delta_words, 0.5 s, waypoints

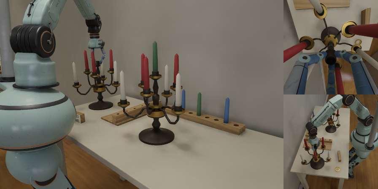R -290 160 1387, 1 100 0, -98 1 -20, 22, tips 0 -20 146, 18 9 146, -14 10 146. Base. Camera 1172, -1 26 96, 100 3 0

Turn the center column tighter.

R up 1 near 1 cw 4 close 15t501522488i468489480m522478481 B500500500
